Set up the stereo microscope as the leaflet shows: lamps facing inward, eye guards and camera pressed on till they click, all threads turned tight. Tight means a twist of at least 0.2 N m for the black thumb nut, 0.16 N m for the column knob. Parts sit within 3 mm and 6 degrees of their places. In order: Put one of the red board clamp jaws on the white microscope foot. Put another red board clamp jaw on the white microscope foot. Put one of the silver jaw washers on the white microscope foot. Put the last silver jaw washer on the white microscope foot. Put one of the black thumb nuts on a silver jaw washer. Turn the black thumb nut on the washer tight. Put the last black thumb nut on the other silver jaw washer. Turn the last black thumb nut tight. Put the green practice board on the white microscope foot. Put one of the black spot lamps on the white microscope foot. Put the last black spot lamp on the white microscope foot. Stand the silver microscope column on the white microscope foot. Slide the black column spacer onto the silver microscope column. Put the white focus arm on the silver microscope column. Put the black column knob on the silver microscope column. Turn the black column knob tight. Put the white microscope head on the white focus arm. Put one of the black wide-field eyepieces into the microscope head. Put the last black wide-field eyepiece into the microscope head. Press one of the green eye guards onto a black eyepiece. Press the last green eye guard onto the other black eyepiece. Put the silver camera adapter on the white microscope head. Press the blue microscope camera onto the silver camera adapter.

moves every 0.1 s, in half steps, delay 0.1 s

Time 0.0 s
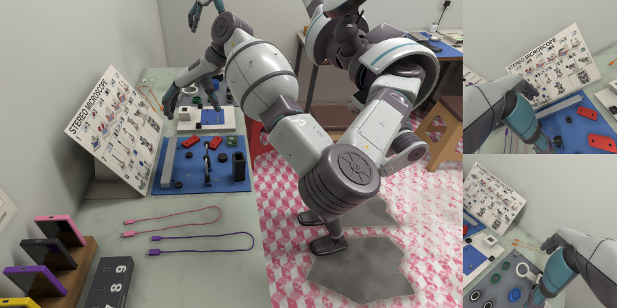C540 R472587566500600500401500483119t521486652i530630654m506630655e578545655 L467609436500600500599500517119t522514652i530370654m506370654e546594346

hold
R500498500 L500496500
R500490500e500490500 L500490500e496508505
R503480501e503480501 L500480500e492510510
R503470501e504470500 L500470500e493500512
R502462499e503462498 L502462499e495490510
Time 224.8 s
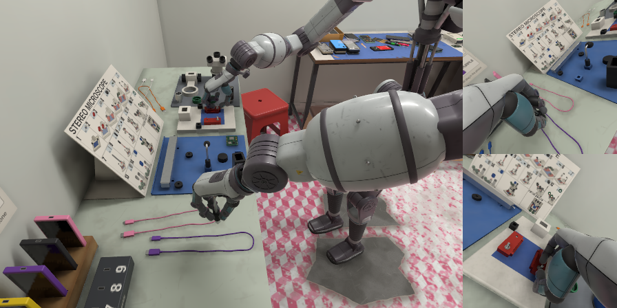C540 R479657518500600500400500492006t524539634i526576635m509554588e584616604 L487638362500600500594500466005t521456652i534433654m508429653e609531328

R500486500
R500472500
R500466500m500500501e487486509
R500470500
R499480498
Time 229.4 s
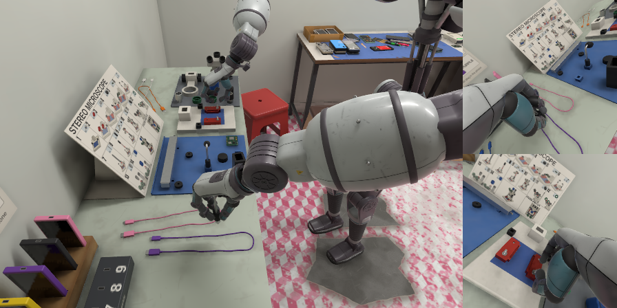C540 R479650518500600500400500492006t525540633i526577635m509554593e538539617 L487638362500600500594500466005t521456652i533433654m508429653e609531328

hold
Rt500499501i500501502
Rt500494507i499510510m499501510
Rt500478518i500528519m498511535
Rt498459519i504543516m499545555
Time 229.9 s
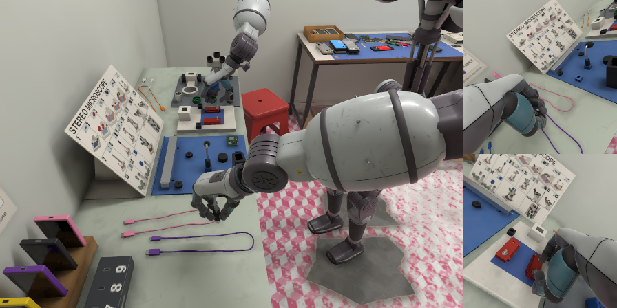C540 R478649518500600500400500492013t524535638i525584643m508554599e538539617 L487638362500600500594500466005t521456652i533433654m508429653e609531328

Rt498460512i504537507m501571548
Rt499471501i507522499m502553525
Rt499486498i505509498m502530503
Rt499493498m501513499
hold
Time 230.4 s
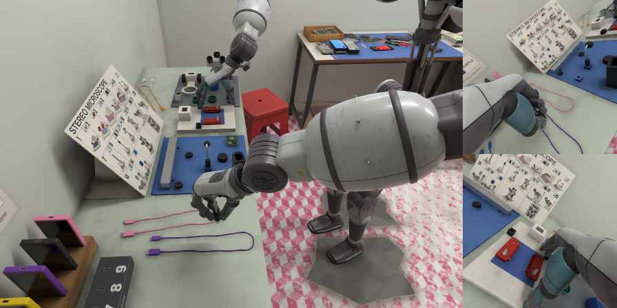C540 R478649518500600500400500492117t522488652i533628654m509623655e538539617 L487638362500600500594500466005t521456652i533433654m508429653e609531328

Rm500505500
Ri500501500
hold
hold
R495488477500490500500t499507502i500496501m500498500
R487476449500480500500t500511502i500493501m500495500
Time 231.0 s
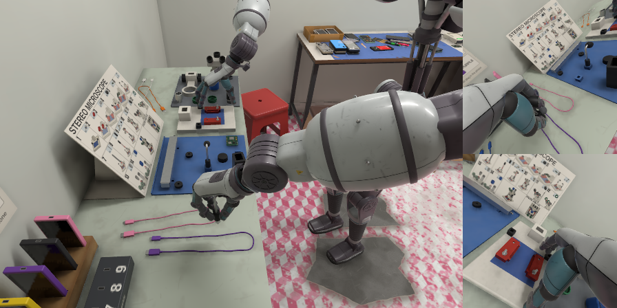C540 R478649518500600500400500491119t522486652i533630654m509630654e537539616 L487638362500600500594500466005t521456652i533433654m508429653e609531328

R477472420500470500500t500513501i500490501m500491500e461486458
R474478400500464500500t500512500i500490500m500490500e452484443
R472482390500460500500t500510500i500490500m500489500e448486434
R471480388500460500500t500510500i500490500m500489500e449486428
R475486390500460500500t500510500i500490500m500489500e450486422
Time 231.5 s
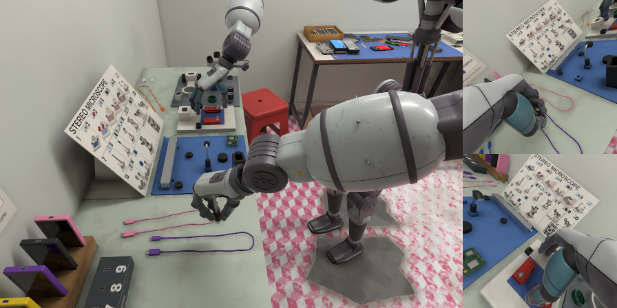C540 R473644497500600501406500465092t522504653i533615655m509618654e528536605 L487638361500600500594500466005t521456652i533433654m508429653e609531328

R475490390498462501500t500511500i500490500m500489500e453484419
R472490390498462501500t500510500i500490500m500490500e454480413
R475494390497460499500t500509500i500489500m500489500e457478407
R474494389497460499500t500508500i500489500m500489500e460474400
R472496390498460501500t500508500i500489500m500489500e462468389
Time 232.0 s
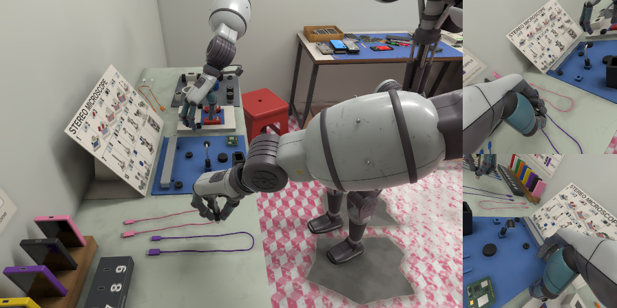C540 R466641468500600501425501434060t522519653i533599655m509600654e515531581 L487638362500600500594500466005t521456652i533433654m508429653e609531328

R475500390500462500500t500509500i500494500m500489500e468484387
R473500391500462500500t500507500i500494500m500495500e477502394
R475500397498464501500t500503500i500496500m500495500
R475504405498466501500i500498500m500499500
R476512404498466501500t500504499i500497499m500496499e498586430
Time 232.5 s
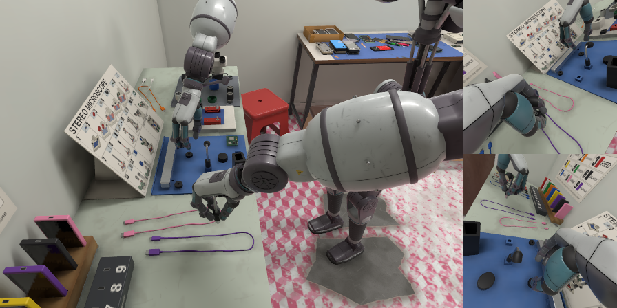C540 R458641436500600501456501410036t522530654i533586655m509586654e507530548 L487638361500600500594500466005t521456652i533433654m508429653e609531328

R475516397498462501500t500501500i500499500m500499500
R477522405498464501500t500501500
R479522416498468501500 Lt504476491i497514494m500511495
R487530439498474501500
R494532461498482501500
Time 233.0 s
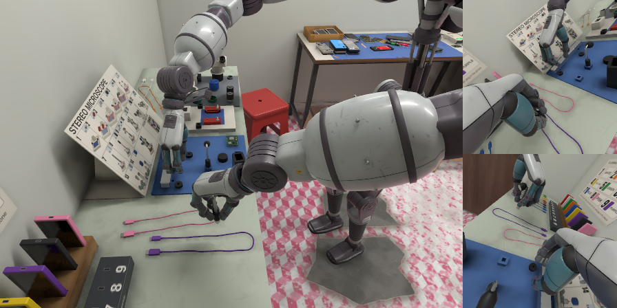C540 R453645414500600500483500401033t522531653i533585655m509585654e509551530 L487638362500600500594500466005t521456652i533433654m508429653e609531328

R494524480499488503500
R495516492
R499510498500496500500
R502506499500498500500
hold
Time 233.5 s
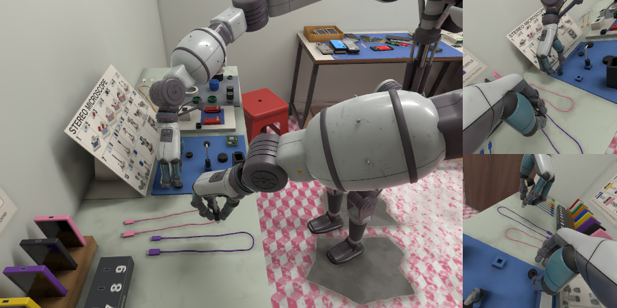C540 R451651408500600500494500400033t522531653i533585655m509585654e512560519 L487638362500600500594500466005t521456652i534433654m509429654e609531328

hold
R500502500
R498516501
R500532500e505514490
R500540500
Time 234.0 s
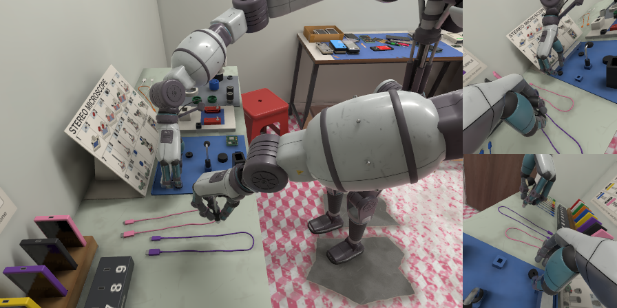C540 R451653408500600500494500400033t522531653i533585655m509585654e513562518 L487638362500600500594500466005t521456652i534433654m509429654e609531328

R498536501
R500520500
hold
hold
hold
